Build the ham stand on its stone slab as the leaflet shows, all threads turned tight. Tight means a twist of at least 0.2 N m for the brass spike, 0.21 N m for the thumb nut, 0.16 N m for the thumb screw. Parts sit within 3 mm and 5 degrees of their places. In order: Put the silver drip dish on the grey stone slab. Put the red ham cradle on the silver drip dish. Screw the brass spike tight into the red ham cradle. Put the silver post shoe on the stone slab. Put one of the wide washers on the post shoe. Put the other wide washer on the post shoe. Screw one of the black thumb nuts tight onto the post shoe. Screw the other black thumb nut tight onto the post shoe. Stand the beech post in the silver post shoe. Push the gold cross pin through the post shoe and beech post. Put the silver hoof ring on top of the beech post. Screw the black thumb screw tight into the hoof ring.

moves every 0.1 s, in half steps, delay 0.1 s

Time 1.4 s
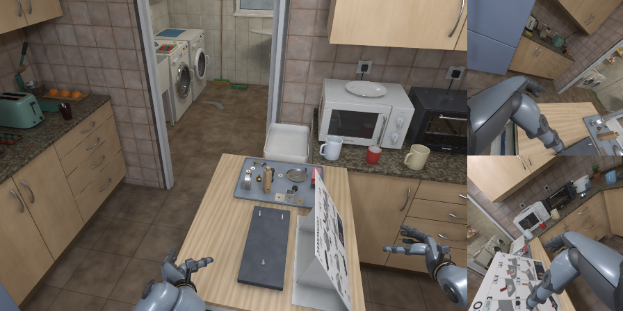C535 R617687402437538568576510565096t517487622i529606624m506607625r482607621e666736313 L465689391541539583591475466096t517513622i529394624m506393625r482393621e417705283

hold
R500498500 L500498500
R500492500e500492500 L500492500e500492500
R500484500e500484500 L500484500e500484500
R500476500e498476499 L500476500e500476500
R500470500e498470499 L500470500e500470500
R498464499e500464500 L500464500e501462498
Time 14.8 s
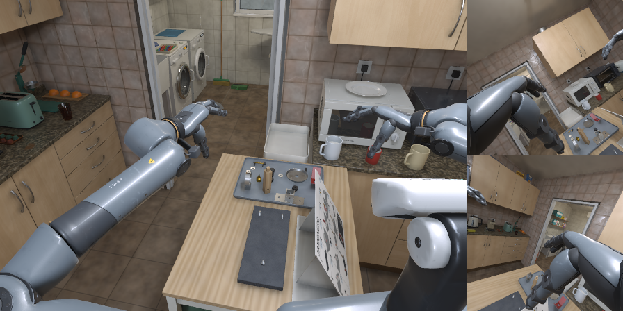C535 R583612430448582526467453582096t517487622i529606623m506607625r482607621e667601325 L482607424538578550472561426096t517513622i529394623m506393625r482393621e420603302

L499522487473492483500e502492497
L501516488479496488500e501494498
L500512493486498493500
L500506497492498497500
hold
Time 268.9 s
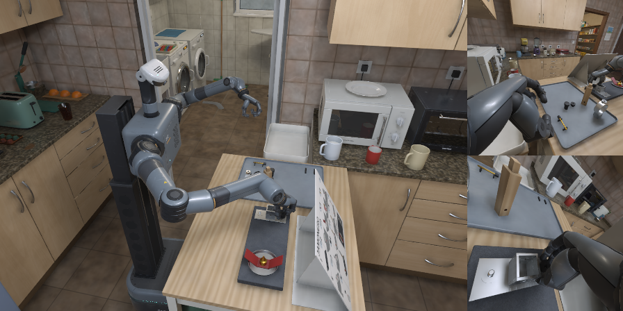C535 R549740485500600500572500569027t517524624i525567625m506567625r487540567e449682438 L524699623490576435405513530013t517474608i526434609m506456574r487460566e425700680

R502500501501398498500t500498500
R500500500501388498500t500508499i500495500m500501500
R501498498500384500500
R502498501500418500500i500495500
R500498503499506502500t500502500i500498500m500499500
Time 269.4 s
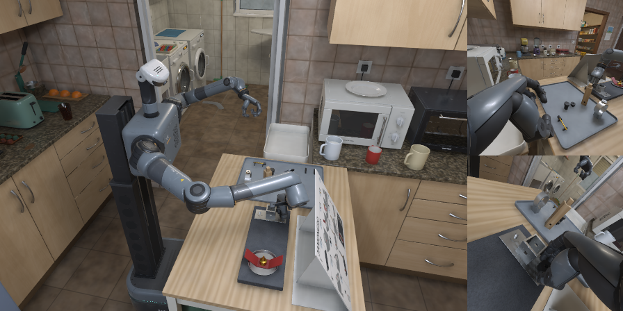C535 R549740485501600501486499599024t517527624i525566625m506569624r487540567e467688453 L524699622490576435405513530013t517474608i526434609m506456574r487460566e425700680

R500500500497582500500t501516496i499493498m500492498r500500498e435500425
R495500497497612500500t502530489i499487495m500487495r500500497
R496500499500610500500t503522493i499491497m500492497r500500498
R499498502500600500500t502502500i500497500m500501500r500500501
R500498503498592499500t502495501i500500501m500503500r500500502
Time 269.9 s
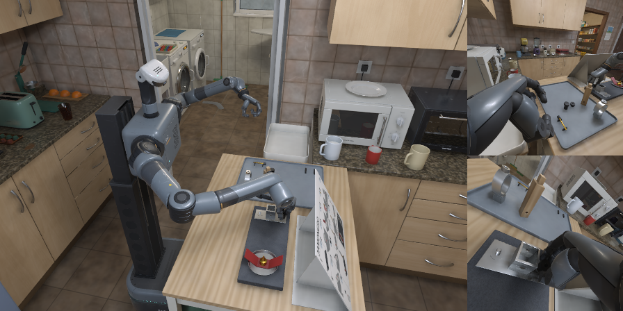C535 R550740485500600500556500583020t515530623i525565625m506566624r487540564e455687442 L524699622490576435405513530013t517474608i526434609m506456574r487460566e425700680

R500500503500550497500t502494501i500501500m500504501r500500502
R499500502501482498500t502495500i500502499m500504500
R498502499501432498500t501496500i500503499
R501500498501406498500i500502500m500499500
R503498500500394500500t500503500i500499500m500500501
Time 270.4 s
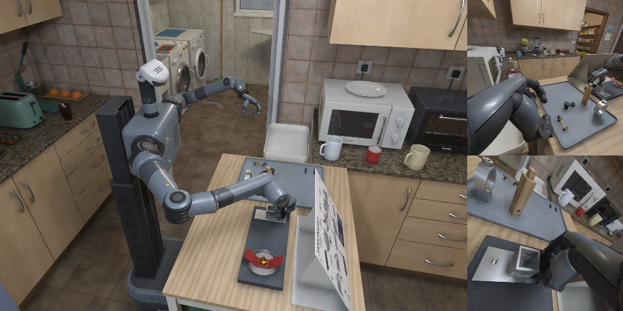C535 R549741485501600500554500584031t517523624i525568624m506571624r487540567e451686439 L524699622490576435405513530013t517474608i526434609m506456574r487460566e425700680

R502496501500388500500t500507500i500495500m500496501
R502498501500388500500m500495500e596490603
R500498500500452500500t500506500i500496500m500494500
R500498500499544502500t500503499i500498499m500499499
R497500498497600500500t501518495i500494498m500494497r500500498
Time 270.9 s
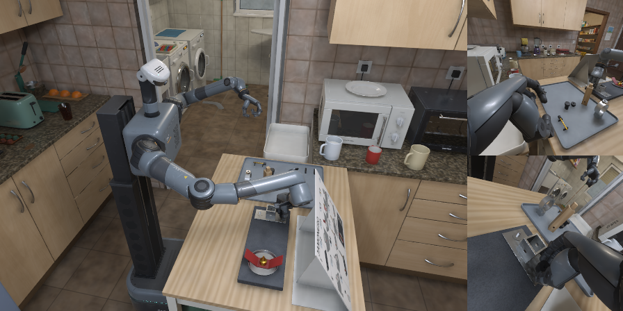C535 R550740485501600501488500599022t517526625i525565625m506565625r487540567e470687457 L525700623490575435405513529013t517474608i526434609m506456574r487460566e425700680

R496500499498612499500t503526491i499489497m500491496r500500497e413486415
R497498500500604500500t502511498i500494499m500496499r500500499
R499498502500594500500t501496501i500499500m500500501r500500502
R500500503500582500500t501495501i500500499m500501501
R499500502501528498500t501496500i500501499m500502500
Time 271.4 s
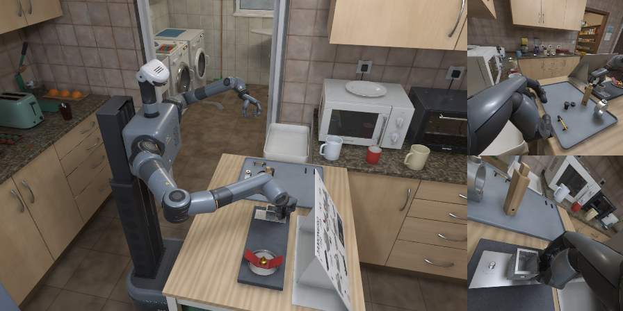C535 R550740485500600500573500569023t515526624i525566625m506565625r487540566e451684439 L525699623490575435405513530013t517474608i526434609m506456574r487460566e425700680

R498500499501464498500t501497500i500503500m500503500
R500502497500424500500t501496500i500504501m500504500
R501500498500406500500t501496500m500504500
R502498501500394500500t500506500i500498500m500497500
R502498501500386500500t500509500i499493500m500494500
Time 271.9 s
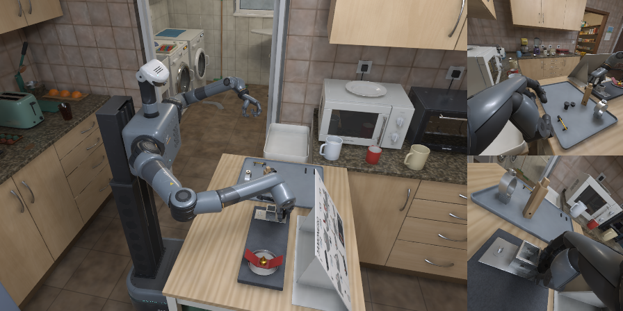C535 R549741485500600500533500594032t517521624i526570625m506570625r487540567e456686442 L524699622490576435405513530013t517474608i526434609m506456574r487460566e425700680

R500498500500394500500e591492600
R500498500500470500500t500504499i500498499m500499499
R500500500497560500500t501512496i500496498m500497498r500500498
R497500498497604500500t501520494i500494498m500494497r500500497e416496410
R496498499500610500500t501514496i500495498m500496498
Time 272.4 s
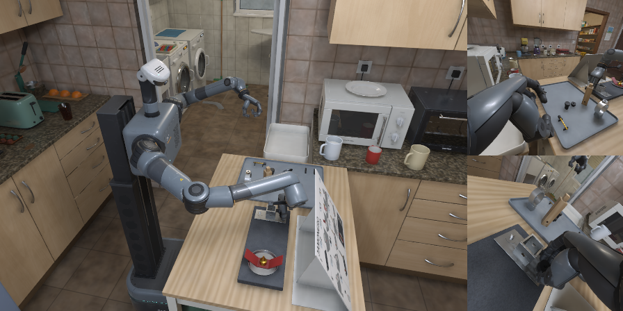C535 R550741485500600500512500599021t516528624i525565625m506564624r487540566e465688451 L525700623490575435405513530013t517474608i526434609m506456574r487460566e425700680

R496498502500594500500t502504499i500497499m500498499r500500501
R498498503500572500500t501497501i500499500m500499500
R499498504501542498500t502496501i500501500m500501500r500500502
Rt502497500m500502500
R498500499t501498500i500503500m500503500
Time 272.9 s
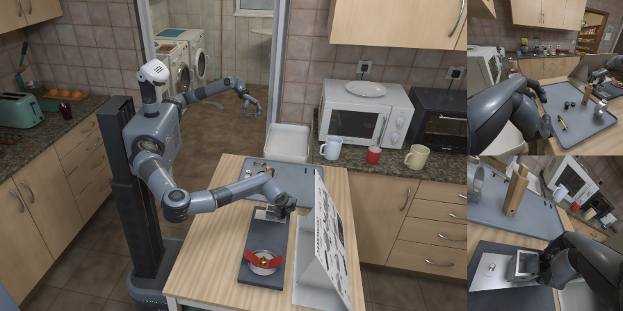C535 R550740486500600501569499572025t516525624i525566625m506566624r487540566e450684438 L524699623490575435405513530013t517474608i526434609m506456574r487460566e425700680

Rt500497500i500503500m500503500
Rt500497500
Rt500499500
R500498497500486500500
R500498497500452500500
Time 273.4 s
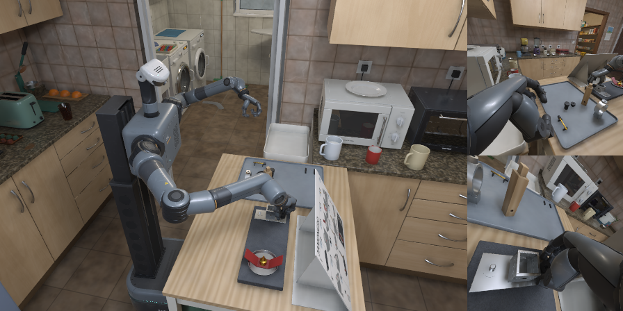C535 R549740485501600501569499573031t516522624i526570625m506569624r487540566e450684438 L524699623490576435405513530013t517474608i526434609m506456574r487460566e425700680

R500500497500420500500t500501499
R500500500500406500500e569512555
R502500501500404500500t500506500i500497500m500497501
R502498501500402500500t500505500i500495500m500496500
R500498500499428502500t500505500m500496500
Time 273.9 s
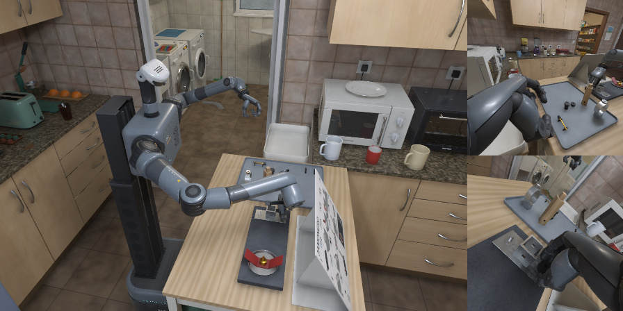C535 R550740485501600501500499600026t516526624i525568625m506568625r487540566e463687449 L525699623490576435405513530013t517474608i526434609m506456574r487460566e425700680

R500498500499510502500
R498500499497582500500t501515496i500494498m500494498r500500499e433496422
R494500498498610499500t503527491i499489497m500490496r500500497
R494500501500610500500t503521494i499490497m500492497r500500498
R498500503500600500500t502503499i500497499m500498499r500500501
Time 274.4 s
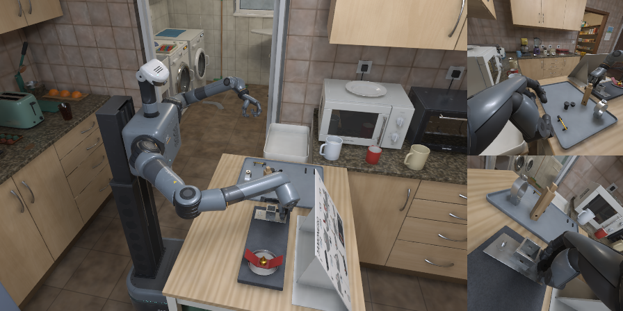C535 R550740484500600499538500592019t515530623i525566625m506565624r487540564e459686445 L524699622490576435405513530013t517474608i526434609m506456574r487460566e425700680

R498500503500590500500t501496501i500499500m500501500
R498500503501558498500t501495501i500501500m500502500e470478479
R497500500501494498500t501496500i500502500m500503500
R498500499500440500500t501496500i500503500m500503500
R500500500500412500500e544540535
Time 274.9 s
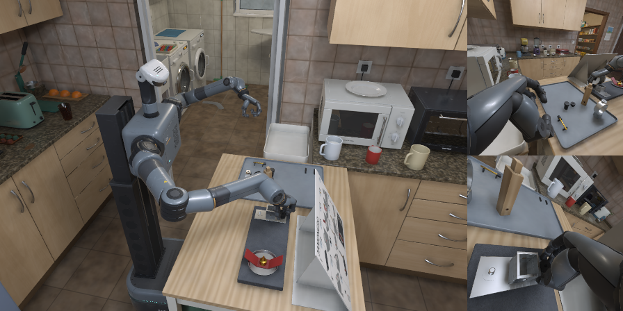C535 R549740485500600500570500571027t516525624i525568625m506568624r487540566e449681438 L524699623490576435405513530013t517474608i526434609m506456574r487460566e425700680

R502500501502396501500
R501502498502386501500t501507500i500495500m500496500r500500501
R503498500501382498500
R502498501500434500500t501507500i499495500m500496500
R499498502497526500500t500503499i500498499m500499499
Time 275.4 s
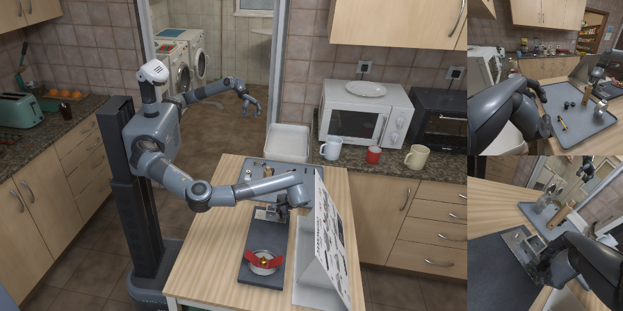C535 R550740485501600501483499598023t517527624i525565625m506566624r487540567e468688455 L525699623490576435405513530013t517474608i526434609m506456574r487460566e425700680

R496498499497592500500t501517495i500493498m500495498r500500498e427496415
R494498498500612500500t502529490i499488496m500490496r500500497
R497500500500608500500t502515496i499493498m500494498r500500499
R500500503500596500500t502498501i500499500m500499500r500500502
R500500503500588500500t502495501i500501500m500501500
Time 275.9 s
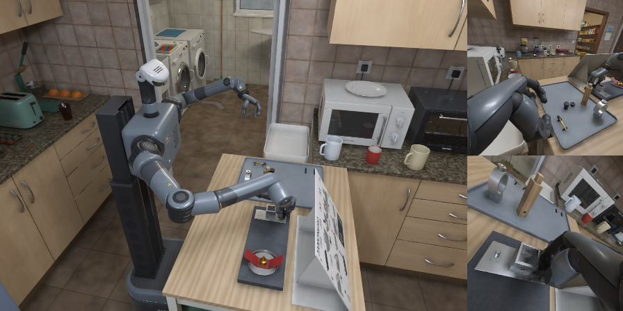C535 R550740485500600500559500581019t515530623i525565625m506565624r487540565e454686441 L524699622490576435405513530013t517474608i526434609m506456574r487460566e425700680

R499498502500542500500t502495501i500502500m500502500
R498500499501474498500t501496500i500503500m500503500
R500500497500430497500t501496500i500503500m500503500
R501500498498408499500t501496500
R502498501500396500500t500505499i500499500
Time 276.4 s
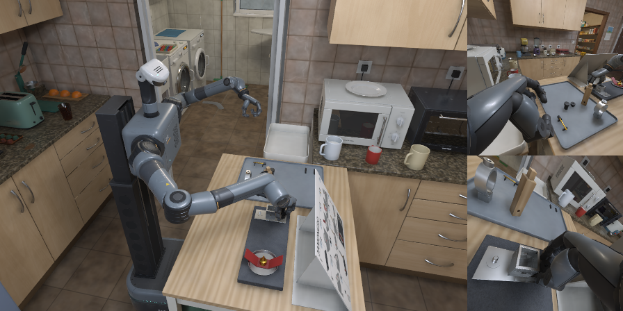C535 R549740484501600500554500584030t517523624i525569625m506569624r487540567e451685439 L524699622490576435405513530013t517474608i526434609m506456574r487460566e425700680

R502498501500388500500t500508499i500495500e591506583
R503500500500388500500
R500498500500452500500t500501500i500499500
R499500502499544502500t500510497i500495498m500495499r500500498
R497500498497600500500t502525491i499490496m500489496r500500497e418496411
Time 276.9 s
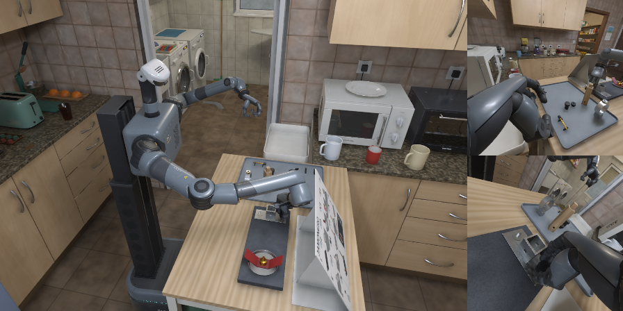C535 R550740485501600500489500599025t517526624i525565625m506570624r487540567e470687457 L525700623490575435405513529013t517474608i526434609m506456574r487460566e425700680

R494498498498612499500t504533487i499485495m500486495
R496498502500606500500t503514496i499492498m500496498r500499500
R499498504500594500500t502495501i500499500m500503501r500500502
R500498503500582500500t502495501i500501500m500504501
R499498502501530498500t501495501m500505501e484484489
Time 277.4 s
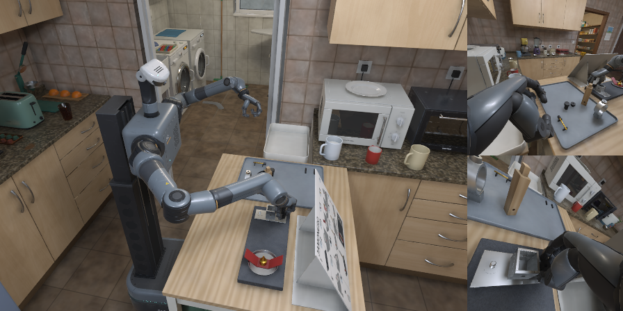C535 R550740485500600500573500569022t515528623i525566624m506567623r487540566e451684439 L525699623490575435405513530013t517474608i526434609m506456574r487460566e425700680

R498500499501464498500i500502500
R501500498500424497500m500501500e538526526
R503500500501402498500t501499500m500498500
R501500498500388500500t501505499i500498500
R502498501500382500500t500506500i500496500m500496501
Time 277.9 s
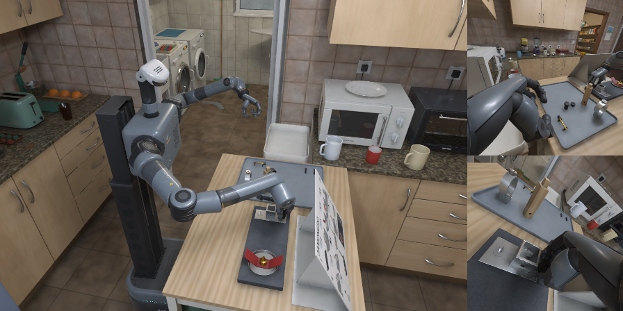C535 R549740485501600500532500595028t517525624i525568624m506570624r487540566e456687442 L524699623490576435405513530013t517474608i526434609m506456574r487460566e425700680

R502498501500398500500t500505500i500496500m500496500
R499498502499480502500t500499500i500496500m500495500
R499500502496566502500t500506498m500498499
R495500497497606500500t501521494i499492498m500493497r500500498e412498409
R495500497501610498500t504532488i499487495m500489495r500500497
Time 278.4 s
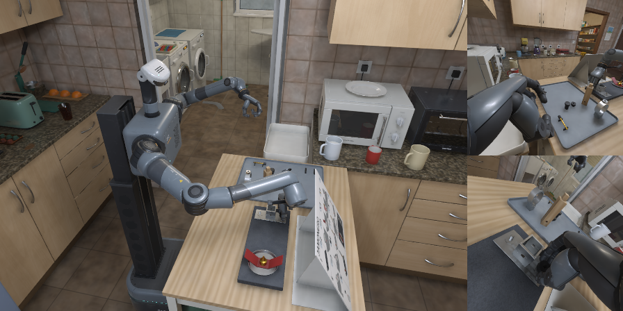C535 R550740485500600499514501599021t516527623i525564625m506565624r487540566e465689451 L525699623490575435405513530013t517474608i526434609m506456574r487460566e425700680

R499500502501592498500t506532488i499484494m500486494
R500500503500568500500t506529489i499483494m500485494r500500497
R500498503500538500500t506528489r500500497
R499498502501516498500t506526490i499485495m500487495
Rt505524492i499487496m500489496r500500497
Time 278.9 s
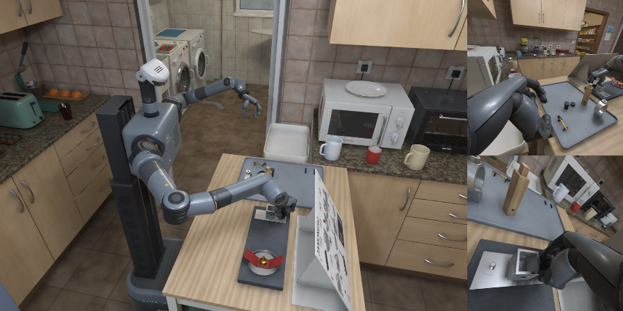C535 R550740485500600500569500572018t515530623i525564624m506564624r487541561e450686439 L525699623490575435405513530013t517474608i526434609m506456574r487460566e425700680

Rt505521493i499488496m500490496
R499500502500502500500t504517495i499490497m500492497e503490500
R499500502499522502500t501507499i500496499m500497499r500500501e496484495
R498498503499540502500t499500500i500501500m500501500
R499500502498504499500t500499500
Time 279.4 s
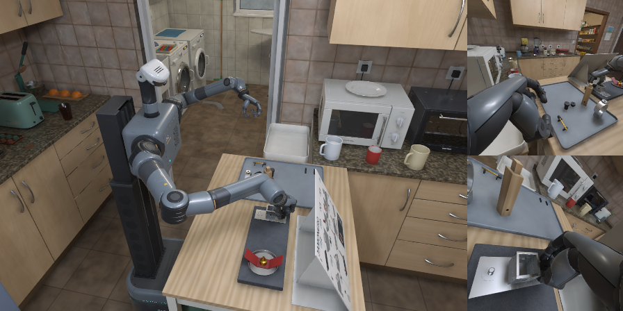C535 R550740485500600501577500564020t515529624i525565625m506565624r487540560e449684438 L525699623490576435405513530013t517474608i526434609m506456574r487460566e425700680

R498500499498450499500i500502500m500501500
R498500499500416500500t502498500i500502500m500502500
R500500500500400500500t501496500i500504500m500504500
R500500500500392500500t501504500i500499500m500499500r500500507
R502498501500386500500t502515496i499492498m500493498r500500505
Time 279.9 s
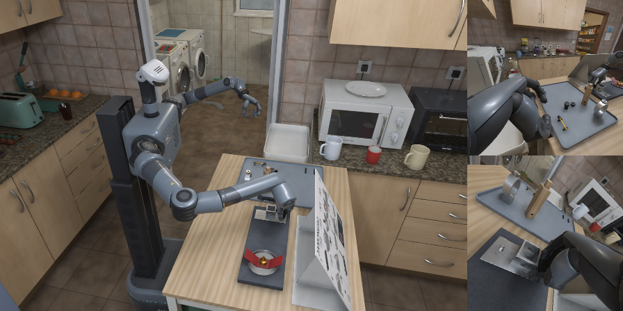C535 R549740485501600500529500596027t516526624i526569625m506569625r487540561e456687443 L524699623490576435405513530013t517474608i526434609m506456574r487460566e425700680

R502498501500406500500t503528491i499485496m500486495r500500501
R500498503500490500500t504534485i499483494m500484493r500500497e510494510
R498498503497572500500i499486495e440496432
R496496502498608499500t502533486m500487495r500500497
R499498502500610500500t501525491i499490497m500490496
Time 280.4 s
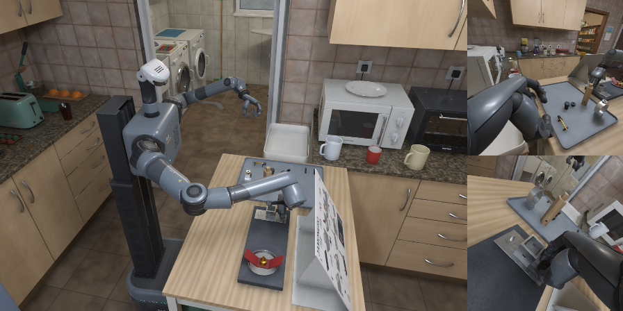C535 R549741485500600499516501599018t517530623i525564624m506566624r487540562e464688450 L525699623490576435405513530013t517474608i526434609m506456574r487460566e425700680

R500498503500600500500t502508498i500496499m500495498r500500501
R502498501498592499500t502499500i500501500m500499499
R502498501500564497500t502498500i500501500m500500499e467478477
R500498500501500498500t501499500i500502500m500501500
R498500499502444501500t502499500i500502500m500502500
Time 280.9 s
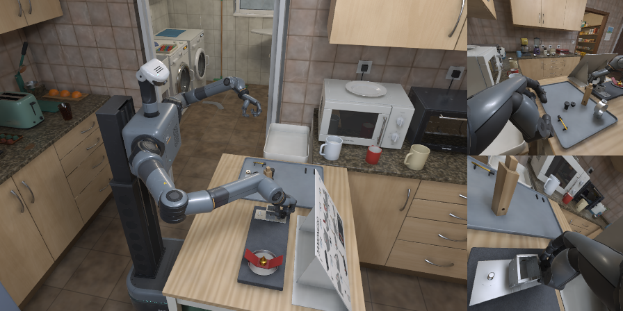C535 R549740485500600500578500562022t516527623i525565624m506567624r487540563e448683437 L524699623490575435405513530013t517474608i526434609m506456574r487460566e425700680

R500500500500416500500t502498500i500502500
R500500500501400498500
R500498500502390501500t499504500i500497501m500501501r500500504
R502498501502386501500
R502498501500420500500i500496500
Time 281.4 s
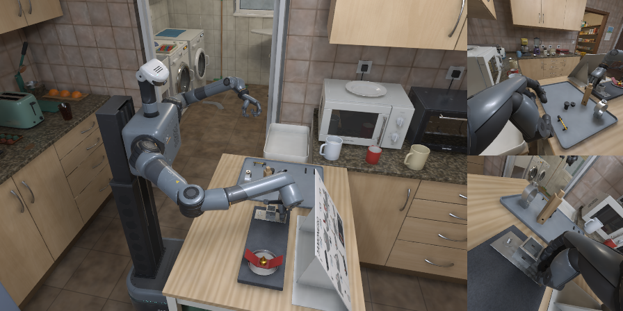C535 R549740485501600500504500600024t518528624i525566625m506569624r487540565e462688448 L524699622490576435405513530013t517474608i526434609m506456574r487460566e425700680

R500498503499508502500t500506498i500498499m500497499e495494494
R497500500497582500500t501520494i499492497m500491497r500500498e436494424
R494500498498610499500t502532487i499487495m500485494r500500497
R496498502501608498500t503522493i499490497m500492497r500500498
R499498504500600500500t502502500i500497500m500500501r500500501
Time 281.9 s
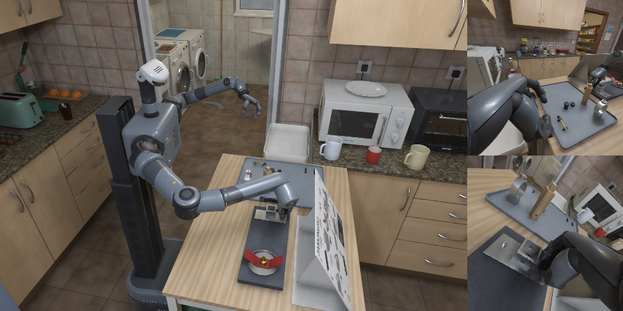C535 R549740484500600499540500592018t515531623i525565624m506566623r487540564e459686445 L524699622490576435405513530013t517474608i526434609m506456574r487460566e425700680

R500498503500590500500t502495501i500501500m500503501r500500502
R500500503501554498500t502495501i500501500m500504501r500500502e474478482
R500500500501486498500t502496500i500502500m500504500
R498500499500436500500i500502500
R501500498500410500500t502497500i500502500m500500499e549540539
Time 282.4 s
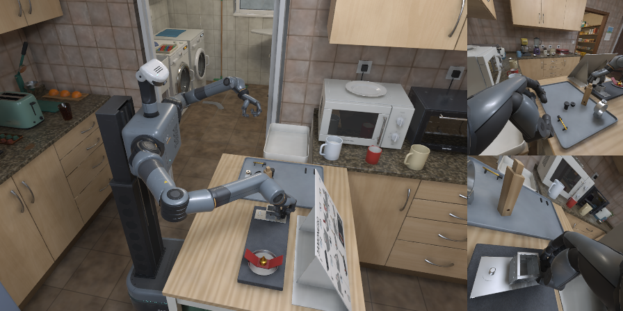C535 R549740485500600500569500572027t517525624i525567625m506570624r487540566e450682438 L524699623490576435405513530013t517474608i526434609m506456574r487460566e425700680

R501498498500394500500t500502500i500501500m500500501
R500502500500384500500t500506500i500495500m500496501
R503498500500382500500m500496500
R502498501502442501500t500505500m500494500
R499498502499536502500t500507498i500496499m500496499
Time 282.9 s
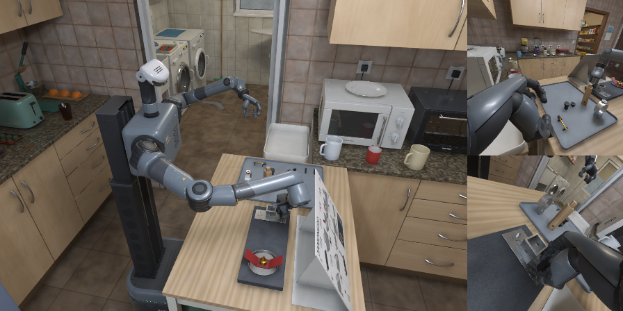C535 R550740485501600501481500598023t518527624i525565625m506567625r487540566e469688455 L524699623490576435405513530013t517474608i526434609m506456574r487460566e425700680

R496500499497596500500t500522493i499492497m500492497r500500498e420500412
R496500499500612500500t502532487i499487495m500488494r500500497
R497498500500602500500t504527490i499488496m500489495
R500498503500578500500t506524491r500500497
R500498503501550498500r500500497
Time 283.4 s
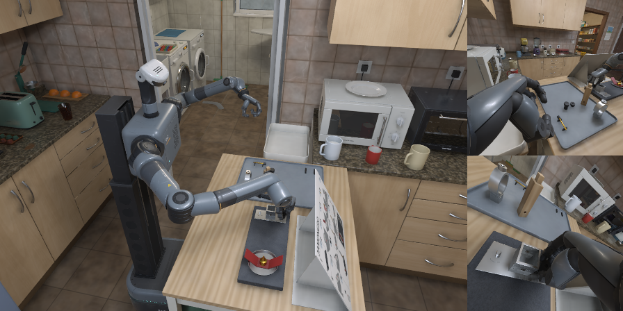C535 R549741485500600500557500582018t513530623i525564624m506566624r487540563e454687441 L524699622490576435405513530013t517474608i526434609m506456574r487460566e425700680

R500498500501522498500t508523492e485490490
R500498500t508522493i499490497m500489496r500500497
Rt508521493m500490496
Ri499490497r500501497
Rt507520494i499491497
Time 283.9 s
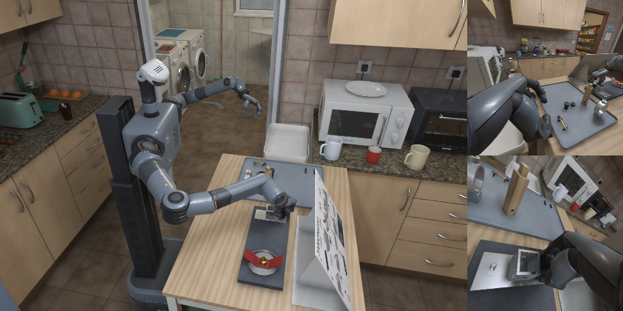C535 R549740485500600501569499572018t514530623i525563624m506565624r487540559e450685438 L524699623490576435405513530013t517474608i526434609m506456574r487460566e425700680

Rt506515496i499493498m500493497
Rt502505499i500498499m500498499r500500501
Rt500499500i500501500m500501500r500499501
Ri500501500m500501500r500499501
R500498500500494500500t500499500i500502500m500502500
R500500500500460500500t501499500i500503500m500502500
R501500498500422500500t501497500i500504500m500504500
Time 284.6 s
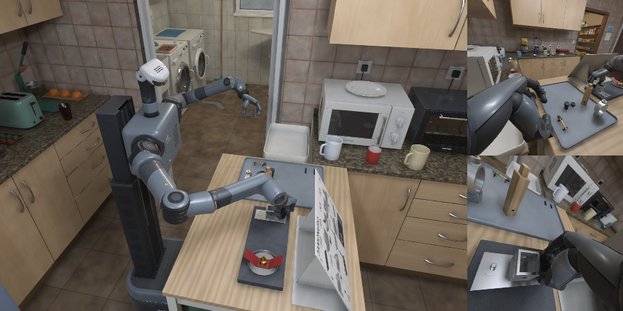C535 R549740485500600501568499574023t514527623i525565624m506568624r487540559e450685438 L524699623490576435405513530013t517474608i526434609m506456574r487460566e425700680

R501500498500402500500
R500498500500402500500t501497500m500501500r500500503
R499498502500434500500i500501500m500499500r500500505
R499498502500474500500t501499500r500500506
Rt501500500
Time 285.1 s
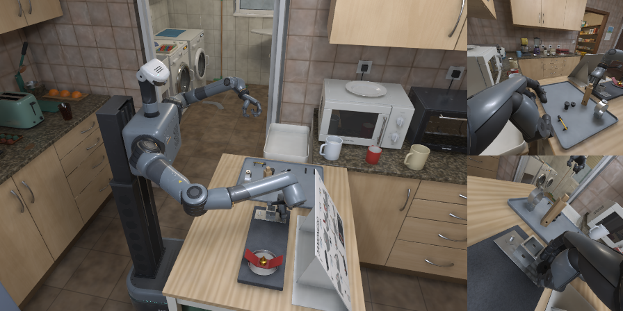C535 R550740485501600501501499600030t515524623i526569624m506571624r487540561e465689451 L525699623490576435405513529013t517474608i526434609m506456574r487460566e425700680

hold
Rr500500501
Rr500500501
Rt501502500i500498500m500498500r500500501
Rt501508500i499493500m500492500r500500501
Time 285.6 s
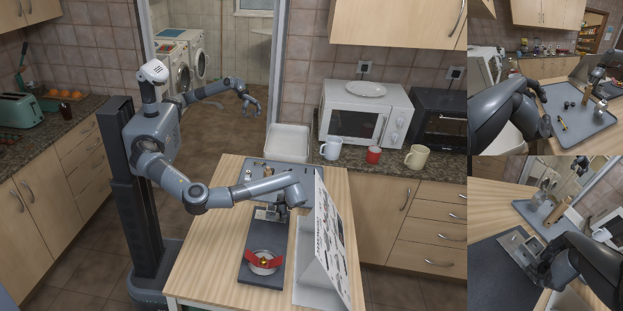C535 R549740485501600500499500600030t516523623i526570624m506570624r487540566e466689452 L524699623490576435405513530013t517474608i526434609m506456574r487460566e425700680

Rt500507500m500494500
Rt501508498i500498499m500498499r500500499
Rt502519494i500495498m500494496r500500497
Rt504530488i499489495m500487493
Rt504530487i499487495m500486493r500500497
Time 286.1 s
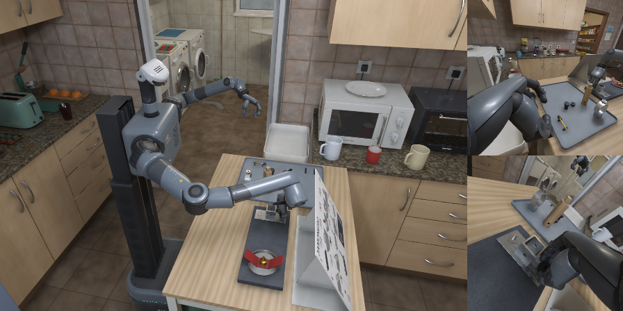C535 R549740485501600500499500600020t517529623i525564624m506566624r487540565e466689452 L524699622490576435405513530013t517474608i526434609m506456574r487460566e425700680

Rt504531487i499486495m500484493r500500497
Rm500484494r500500497
Rr500500497
Rr500500497
hold
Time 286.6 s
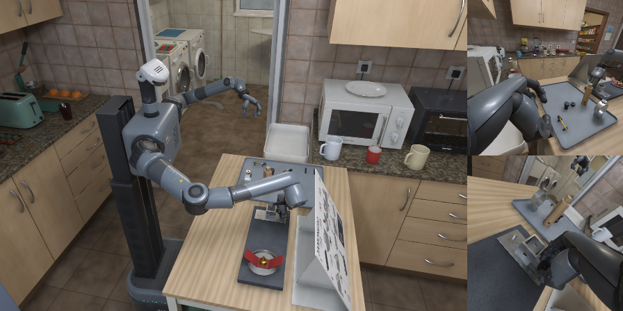C535 R549740485501600500499500600018t517530623i525563623m506565624r487540560e466689452 L524699622490576435405513530013t517474608i526434609m506456574r487460566e425700680

R498498503500510500500r500501498
R498498503500524500500e482494477
R498498503500530500500
R500498503500530500500i499487496r500501499
R500498503502530501500
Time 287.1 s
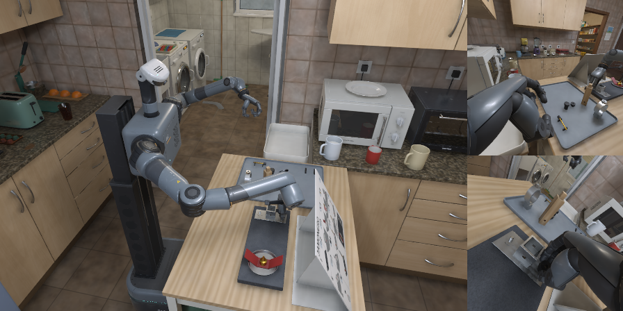C535 R549740485501600500513500599018t514530623i525563623m506565624r487541558e462688448 L524699622490576435405513530013t517474608i526434609m506456574r487460566e425700680

R500498503500530500500
R500500503500530500500
R500500503501532498500t509531487r500501500
R502500501500532500500
R502498501500530500500
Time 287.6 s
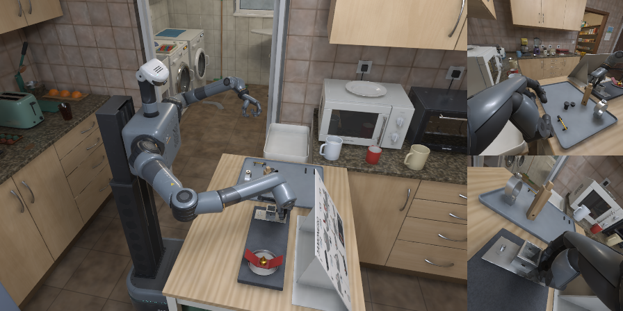C535 R549740485501600500539499592018t513530623i525562623m506565624r486542557e456687443 L524699623490576435405513530013t517474608i526434609m506456574r487460566e425700680

R502500501500522500500
R502500501500516500500e493492493
R502500501500512500500
R502498501500512500500t511532487m500483493
R502500501500512500500
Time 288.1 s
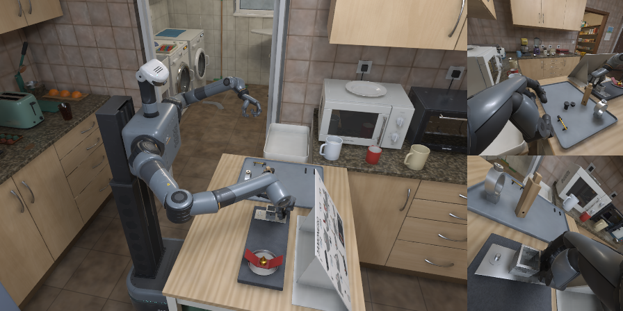C535 R549740485500600501555499583018t513530623i525562623m506566624r486543557e453686440 L524699623490576435405513530013t517474608i526434609m506456574r487460566e425700680

R502500501500512500500
R502500501500512500500
R502500501498510499500
R500500500500496500500
Rt512532486m500483492
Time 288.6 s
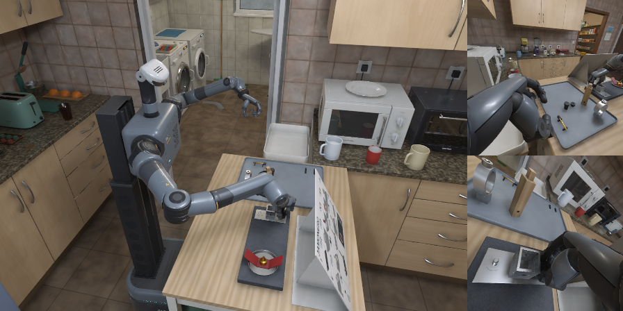C535 R549740485501600501563499578018t513529623i525562623m506565624r486543557e451685439 L524699622490576435405513530013t517474608i526434609m506456574r487460566e425700680

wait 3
Rt506519494i499493498m500491496
Rt500502500i500499500m500499500
Rt500499500i500501500m500501500
Rt501499500i500502500m500501500
Rt502499500i500502500m500502500
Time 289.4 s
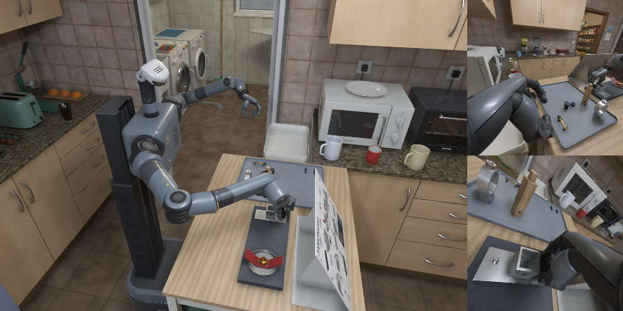C535 R549740485500600501560499580022t513527623i525563624m506567624r486543557e452686439 L524699623490576435405513530013t517474608i526434609m506456574r487460566e425700680

Rt501499500i500503500m500502500
Rt502495500i501507500m500505500r500499503
Rt502495500m500503500r500498506
Rt502497500i500504501m500501500r500498507
Rt501500500r500499506
hold
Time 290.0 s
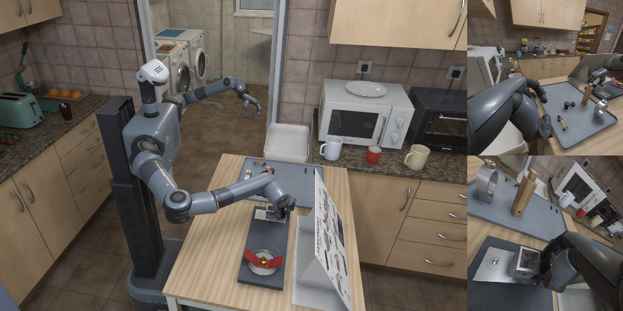C535 R549740485500600501560499580033t516522623i526571624m506571624r487541562e451686439 L524699623490576435405513530013t517474608i526434609m506456574r487460566e425700680

Rr500500502
R499480504500502500500m500501500
R500440514500506500500
R500408524500510500500i500501500
R499400533500512500500
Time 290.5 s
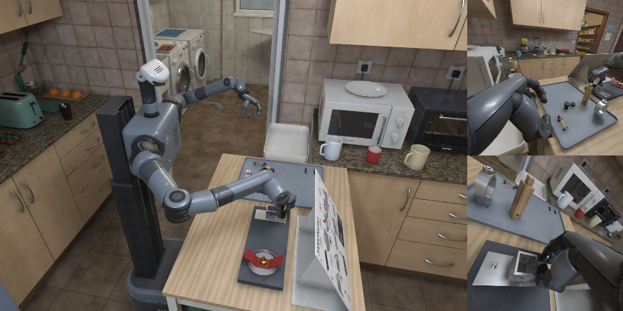C535 R549735487500600501562499579032t516522623i526571625m506571624r487541566e451684439 L525699622490576435405513530013t517474608i526434609m506456574r487460566e425700680

R499402540500514500500
R498406545500516500500e508458506 Le500500500
R494414554500520500500
R487424564499524502500
R477440574500528500500
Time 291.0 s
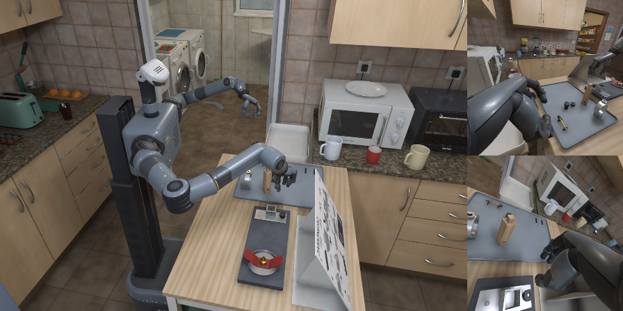C535 R548709498501600501573499569033t516522623i526572625m506572624r487541566e453673440 L524699623490576435405513530013t517474608i526434609m506456574r487460566e425700680

R469464586500530500500
R464486594500532500500
R461496597500534500500
R463502596500536500500
R465510595500536500500e546498542
